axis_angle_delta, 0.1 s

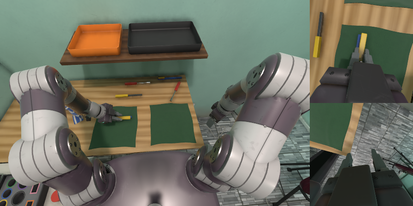R 287 -337 875, 1 0 -100, 47 -88 0, 60. L 393 162 806, 16 -51 -85, -98 3 -20, 17. Base. Head -6 56. Camera 12 -7 1497, 55 -5 -83, -10 -100 0

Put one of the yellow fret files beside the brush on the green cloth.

right position: 0.0 0.0 0.0
left position: 0.1 0.1 -0.8; rotation: 0.56 -0.45 0.70 0.1; gripper: 1.0
base: 0.0 0.0 0.0
head: 0.1 0.0
